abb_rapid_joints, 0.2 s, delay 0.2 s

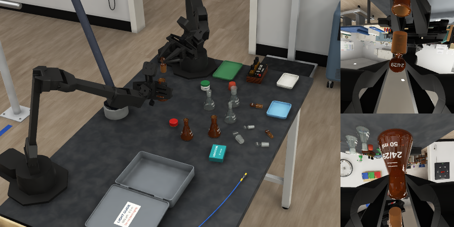R joints 58 16 105 -82 -46 62, 218 57 188, -26 93 -27, -96 -27 1, 24. L joints 44 -8 119 93 59 -107, 225 67 294, -24 -96 -15, 97 -23 -5, 25. Camera 1283 -1150 1204, -53 62 -58, 79 61 -7
T_ROB_R: MoveAbsJ [58.1,16.5,104.8,-81.6,-45.8,61.8], vmax, fine, tool0;
T_ROB_R: g_MoveTo 24.3;
T_ROB_L: MoveAbsJ [44.3,-7.8,119.2,93.0,58.6,-106.9], vmax, fine, tool0;
T_ROB_L: g_MoveTo 25.5;

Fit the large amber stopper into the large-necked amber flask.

T_ROB_R: g_MoveTo 14.3;
T_ROB_L: MoveAbsJ [44.8,-7.4,119.7,93.8,57.9,-108.1], vmax, fine, tool0;
T_ROB_L: g_MoveTo 15.5;
